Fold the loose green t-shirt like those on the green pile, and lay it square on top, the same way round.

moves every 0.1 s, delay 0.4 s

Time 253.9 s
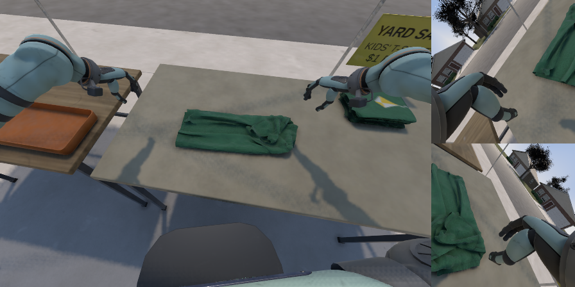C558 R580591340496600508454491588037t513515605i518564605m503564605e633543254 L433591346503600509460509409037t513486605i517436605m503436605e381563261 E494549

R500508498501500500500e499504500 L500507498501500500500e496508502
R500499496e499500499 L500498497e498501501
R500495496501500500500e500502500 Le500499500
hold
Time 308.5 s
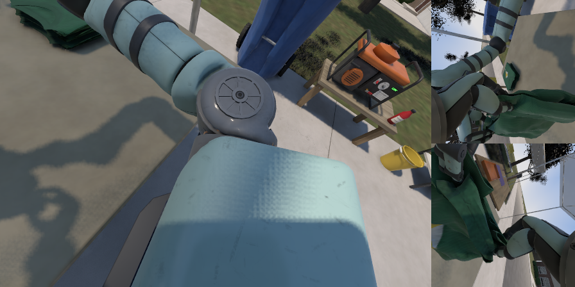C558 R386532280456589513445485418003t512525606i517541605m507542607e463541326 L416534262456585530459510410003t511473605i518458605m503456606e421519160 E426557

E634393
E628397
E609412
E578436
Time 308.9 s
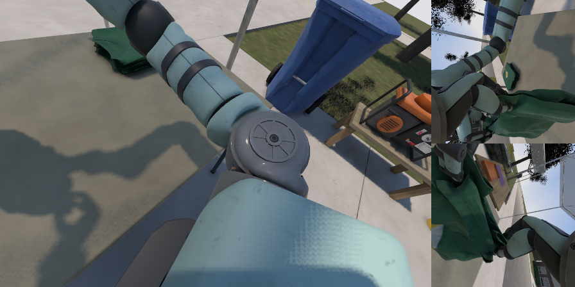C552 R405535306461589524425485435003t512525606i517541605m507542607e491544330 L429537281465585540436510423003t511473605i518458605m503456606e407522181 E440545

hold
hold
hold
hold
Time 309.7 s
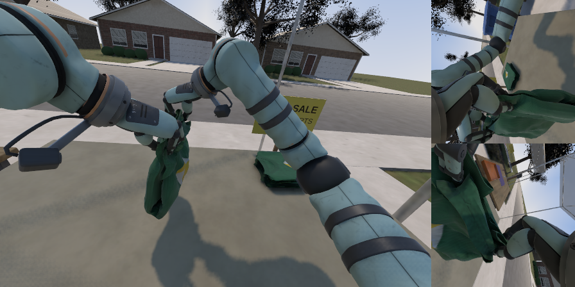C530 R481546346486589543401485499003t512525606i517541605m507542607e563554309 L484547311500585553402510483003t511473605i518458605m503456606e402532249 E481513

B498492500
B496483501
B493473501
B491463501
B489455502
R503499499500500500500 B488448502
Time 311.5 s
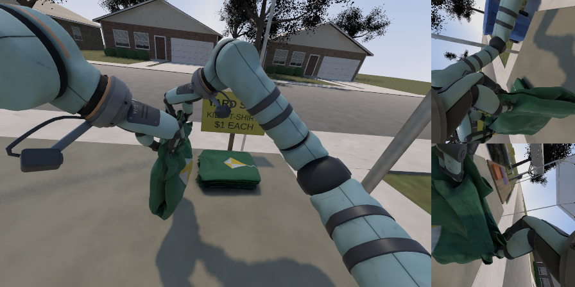C530 R481546346486589543401485499003t512525606i517541605m507542607e562554309 L484547311499585553402510483003t511473605i518458605m503456606e401532249 E481513

R497499499 B499494501
hold
hold
hold
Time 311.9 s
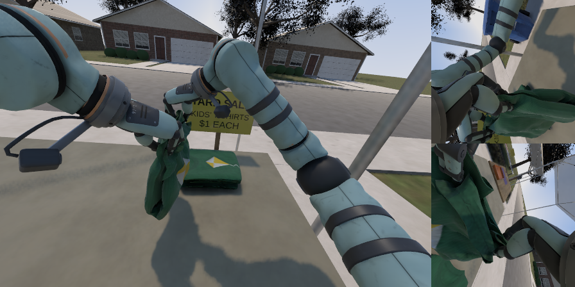C530 R480546346486589543401485499003t512525606i517541605m507542607e561554309 L483547311499585553402510483003t511473605i518458605m503456606e400533249 E481513

hold
hold
hold
hold
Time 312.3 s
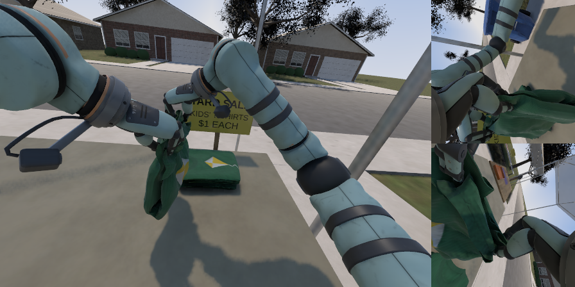C530 R481546346487589543401485499003t512525606i517541605m507542607e563554308 L484547311500585553402510483003t511473605i518458605m503456606e402532249 E481513

hold
hold
hold
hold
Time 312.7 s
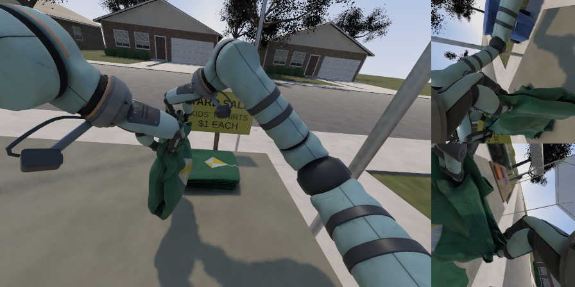C530 R481546346486589543401485499003t512525606i517541605m507542607e563554309 L484547311500585553402510483003t511473605i518458605m503456606e402532249 E481513

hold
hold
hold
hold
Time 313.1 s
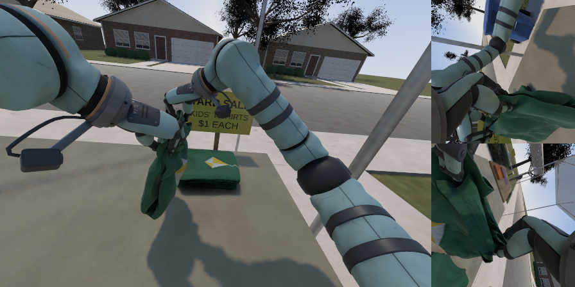C530 R481546346486589543401485499003t512525606i517541605m507542607e563554309 L484547311500585553402510483003t511473605i518458605m503456606e402532249 E481513

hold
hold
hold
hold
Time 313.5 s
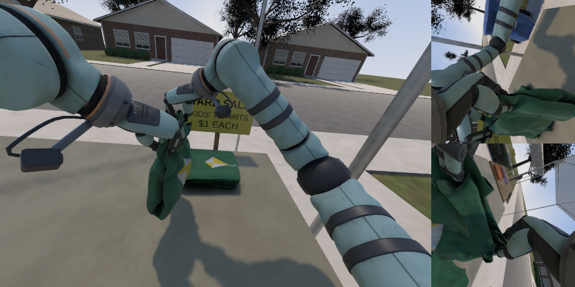C530 R481546346486589543401485499003t512525606i517541605m507542607e563554309 L484547311500585553402510483003t511473605i518458605m503456606e402532249 E481513

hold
R503497500 L503497500
R506496502501500500500 L505496503501500499500
R507495504 L507495504
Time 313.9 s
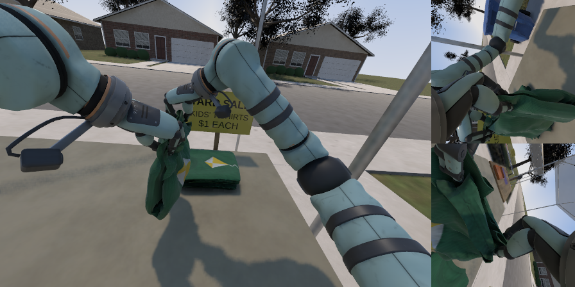C530 R481546346486589543401485499003t512525606i517541605m507542607e563554309 L484547311500585553402510483003t511473605i518458605m503456606e402532249 E481513

R508495505501501499500 L508495504501500498500
R509495505 L508495505502499498500
R509495505501500499500 L509495506502499498500
R510494506502500500500 L510494507502500498500
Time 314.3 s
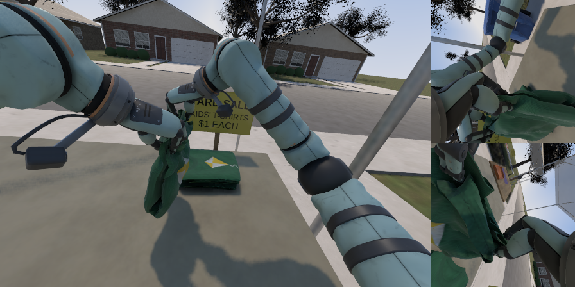C530 R482545346486589544401485499003t512525606i517541605m507542607e564554309 L485547312500585553402511483003t511473605i518458605m503456606e403532250 E481513

R511494507502501500500 L510494507502500498500
R512494508501501499500 L511494508502500498500
R512494509501501499500 L512494508502500498500m502515491
R512494509502501499500 L512495509503499497500
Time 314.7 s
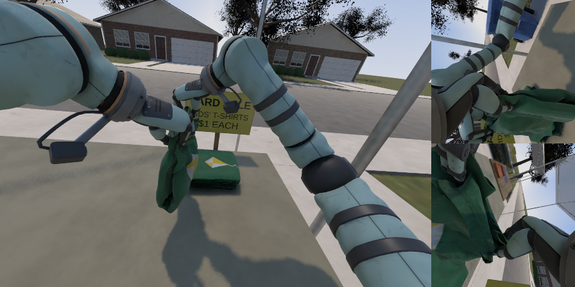C530 R486544349488588545401486500003t512525606i517541605m507542607e565553308 L488545315502584555403514482003t511473605i518458605m503456606e406532252 E481513

R513495510502501499500 L512495510503499497500
R514496510502501499500 L513495510503500497500
R515497511502501499500 L514496511503500497500
R515497512502501499500 L514497512503499497500
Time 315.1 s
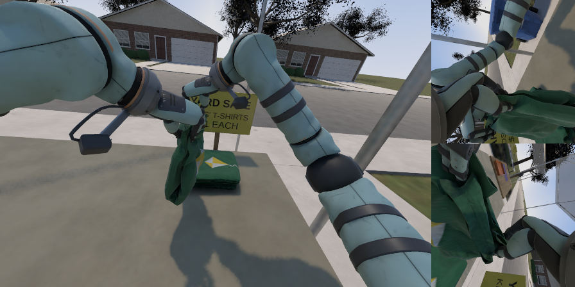C530 R491542354489588547401487501003t512525606i517541605m507542607e567552308 L493543319504582557403517483003t511473605i518458605m503456606e410532255 E481513

R515497512503501499500 L514498512503499497500
R515498512 L515498512503499497500
R515499513502501499500 L515499512503499497500
R515500514502501498500 L515499513503500496500
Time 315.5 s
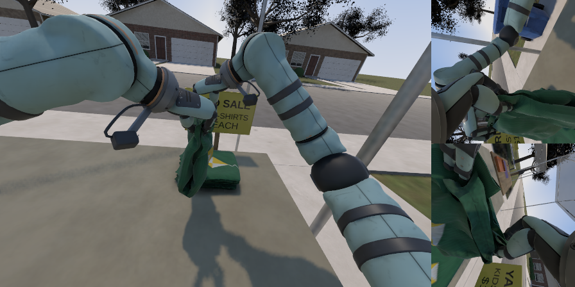C530 R497541359491586549401488502003t512525606i517541605m507542607e570552308 L499542325507580560404522483003t511473605i518458605m502456606e415533259 E481513

R515500514503501498500 L514500514503500496500
R515499513503501499500 L514500513503499496500
R515500513502501499500 L515500513503499497500
R515500513502501499500 L515500513503500497500
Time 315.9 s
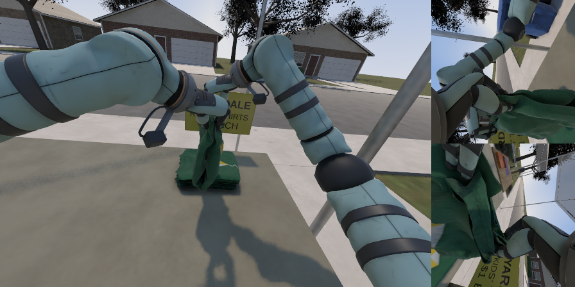C530 R504540365492585552401489503003t512525606i517541605m507542607e572552307 L506542331510577563405526482003t510473605i518458605m502456606e422535262 E481513

R515500513502501499500 L515500512503500497500
R514500512502501499500 L514500512503499497500
R514499512503501499500 L514500512503499497500
R514499511503501499500 L514500512503499497500
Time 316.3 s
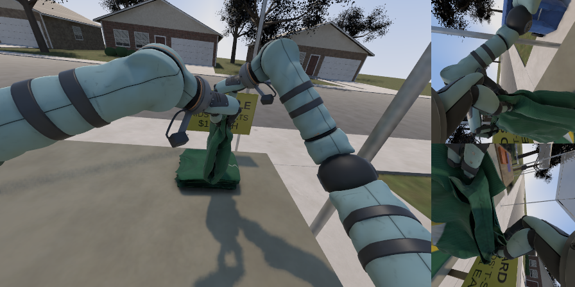C530 R511541372494583555400491503003t512525606i517541605m507542607e573552307 L513542338513574566407532482003t510473605i518458605m502456606e429538266 E481513

R513500511502501499500 L513500511503499497500
R513500511502501499500 L512500510503500497500
R512500510502501499500 L512500510503500497500
R511500509502501499500 L511500510503499497500
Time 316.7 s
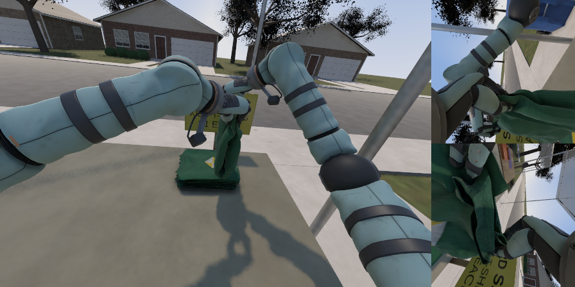C530 R518542379496582558400492504003t512525606i517541605m507542607e573551307 L520543345516571569408537483003t510473605i518458605m502456606e436540268 E481513

R511499509 L511499509502499497500
R511499508502501499500 L510499508502500498500
R510499507 L510499507502500498500
R509499506501501499500 L509499506502499498500
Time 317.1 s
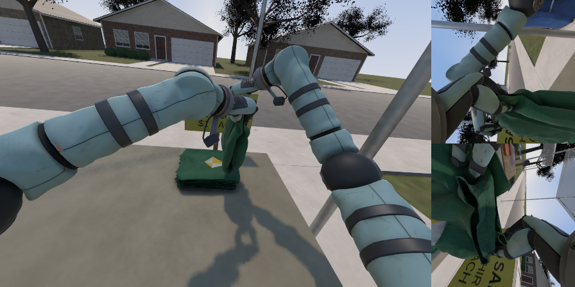C530 R524543385498580560400493506003t512525606i517540605m507542607e573550307 L526544351518568571410541484003t510473605i518458605m502456606e444543270 E481513

R508499506501501499500 L508499505502499498500
R507500505502500499500 L507499505502500498500
R507499504 L506499504502500498500
R506499504 L506499503
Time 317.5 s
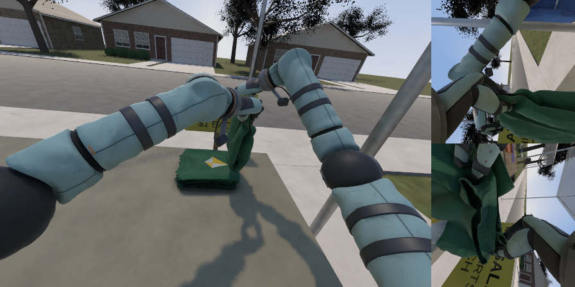C530 R529543390499579561400494506003t512525606i517540605m507542607e573549307 L531544356520566573412544485003t510473605i518458605m502456606e452544270 E481513

R505499502501501499500 L505498502502499499500
hold
R500498498
hold
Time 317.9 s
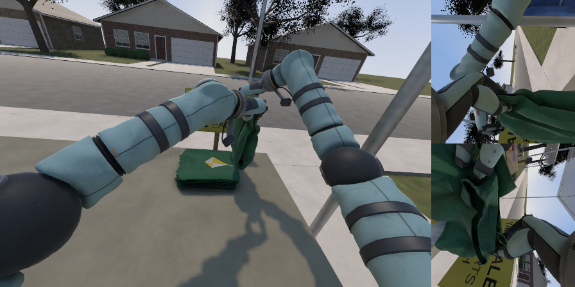C530 R533544393500578563400495506003t512525606i517540605m507542607e572547307 L534545359521563574413547485003t510473605i518458605m502456607e459545270 E481513

hold
hold
hold
L499499495
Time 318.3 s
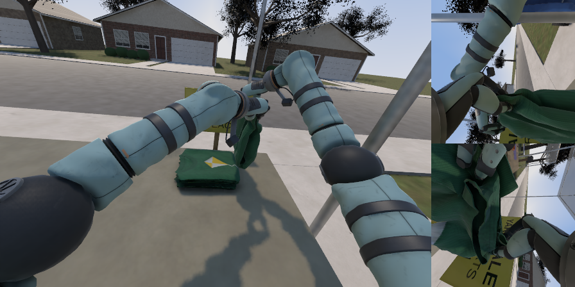C530 R534544395501578563400495507003t512525606i517540605m507542607e571546307 L536545361521562575413548485003t510473605i518458605m502456607e462545270 E481513

R499498496
L498498495
hold
hold
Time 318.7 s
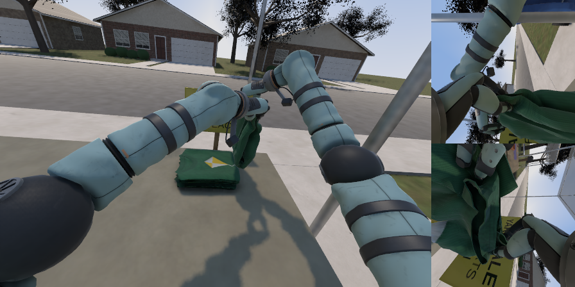C530 R534544395501578563400495507003t512525606i517540605m507542607e571546307 L536545361521562575413548485003t510473605i518458605m502456607e462545270 E481513

hold
hold
hold
hold
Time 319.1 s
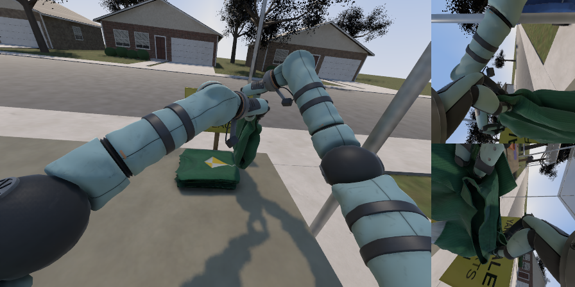C530 R534544394501578563400496507003t512525606i517540605m507542607e572547307 L536545360521562575413548485003t510473605i518458605m502456607e461545270 E481513

hold
hold
hold
hold
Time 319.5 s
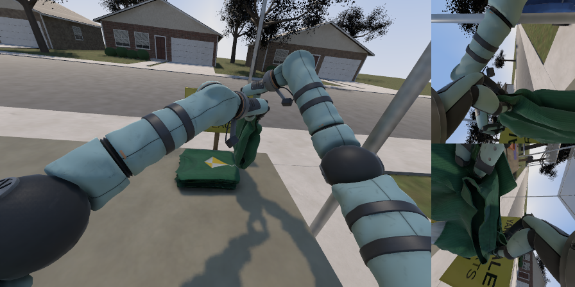C530 R534544394501578563400495507003t512525606i517540605m507542607e571547307 L536545360521562575413548485003t510473605i518458605m502456607e461545270 E481513

hold
hold
hold
hold
